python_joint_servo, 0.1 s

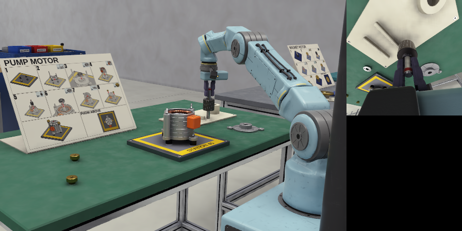R joints 28 59 -2 39 -28 98 -33, 666 -338 113, 0 0 -100, -46 -89 0, 14. Torso joints 482. Camera -304 899 382, 66 -71 -23, -73 -69 2
arm.servo_j([0.495, 1.025, -0.042, 0.682, -0.490, 1.718, -0.572])
arm.gripper.move(0.014)
torso.move(0.482)

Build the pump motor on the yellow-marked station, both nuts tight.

arm.servo_j([0.488, 0.994, -0.048, 0.679, -0.505, 1.764, -0.589])
arm.gripper.move(0.000)
